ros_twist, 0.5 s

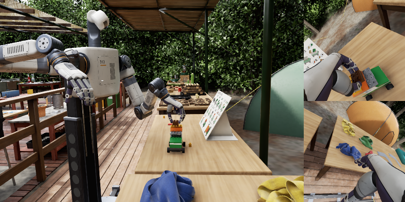R 359 -450 357, 0 0 -100, 100 0 0, 96, tips 15 -12 123, 21 106 124, 4 106 125, -13 107 122, -28 104 102. L 486 117 164, 0 -1 -100, -95 -31 0, 26, tips 15 -26 124, 24 -67 126, 6 -67 125, -10 -43 56, -22 -42 51. Base. Camera 967 -1036 468, -47 87 -15, 88 47 -4

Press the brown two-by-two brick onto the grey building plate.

right_twist: {linear: {x: 0.000, y: 0.000, z: 0.000}, angular: {x: 0.00, y: 0.00, z: 0.00}}
right_gripper: {position: 0.096}
right_thumb: {thumb_x: 0.000, thumb_y: 0.000, thumb_z: 0.000}
right_index: {index_x: 0.000, index_y: 0.000, index_z: 0.000}
right_middle: {middle_x: 0.000, middle_y: 0.000, middle_z: 0.000}
right_ring: {ring_x: 0.000, ring_y: 0.000, ring_z: 0.000}
right_little: {little_x: 0.000, little_y: 0.000, little_z: 0.000}
left_twist: {linear: {x: 0.014, y: -0.029, z: -0.052}, angular: {x: 0.00, y: 0.00, z: 0.03}}
left_gripper: {position: 0.011}
left_thumb: {thumb_x: 0.000, thumb_y: 0.000, thumb_z: 0.000}
left_index: {index_x: 0.000, index_y: 0.000, index_z: 0.000}
left_middle: {middle_x: 0.000, middle_y: 0.000, middle_z: 0.000}
left_ring: {ring_x: 0.000, ring_y: 0.000, ring_z: 0.000}
left_little: {little_x: 0.000, little_y: 0.000, little_z: 0.000}
cmd_vel: {linear: {x: 0.000, y: 0.000}, angular: {z: 0.000}}
